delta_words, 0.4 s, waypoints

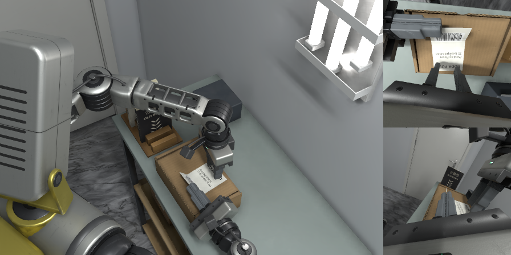R -11 971 593, -53 -2 85, 68 -61 41, 0. L 46 972 657, 0 100 -1, -36 1 93, 35. Base. Camera 1073, -1 77 63, 100 1 0

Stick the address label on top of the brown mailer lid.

R right 1 away 1 tipnear 1 tipleft 1 close 1 L left 1 down 18 near 1 tipaway 0
